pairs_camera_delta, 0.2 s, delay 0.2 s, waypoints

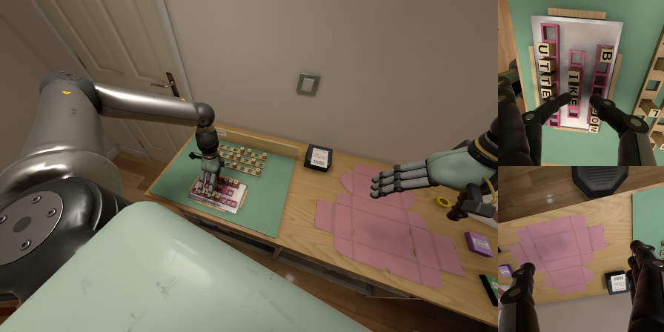R 367 74 369, 0 61 79, -88 -37 28, 126, tips 0 -75 145, 23 74 147, 0 74 147, -23 74 147. L -151 53 742, -3 66 75, 33 -70 63, 24, tips 0 22 145, 23 -95 136, 0 -20 147, -23 -98 133. Base. Head 28 53. Camera 714, 0 -60 -80

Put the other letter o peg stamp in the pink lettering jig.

R: position x=+0 y=+0 z=-1 rotation rx=+0.1 ry=+0.0 rz=+0.0 | L: position x=+50 y=-72 z=+54 rotation rx=+0.2 ry=+0.2 rz=+0.4 grip=+1 thumb thumb_x=+0 thumb_y=+0 thumb_z=+0 index index_x=+0 index_y=-6 index_z=-5 middle middle_x=+0 middle_y=+0 middle_z=+0 ring ring_x=+0 ring_y=-4 ring_z=-4 | base forward=-1 left=+1 turn_left=+0.0 | head pan=-0.4 tilt=-0.1
